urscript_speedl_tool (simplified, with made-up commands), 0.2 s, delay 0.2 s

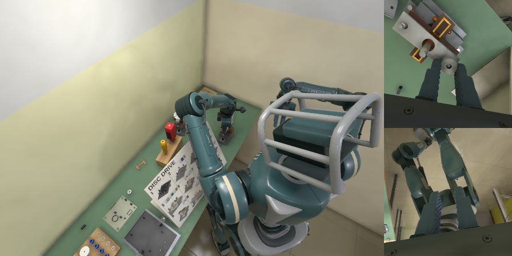R 441 763 589, -3 87 -50, 100 0 -5, 20. L 169 824 617, 3 100 0, -8 0 -100, 20. Base. Camera 958, -1 80 60, 100 1 0

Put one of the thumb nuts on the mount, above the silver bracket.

right: speedl(in_tool([0.000, 0.000, 0.000, 0.00, 0.00, 0.00]), a=5)
right: rq_move(209)
left: speedl(in_tool([0.000, 0.000, 0.000, 0.00, 0.00, 0.00]), a=5)
left: rq_move(173)
set_base([0.000, 0.000, 0.00])
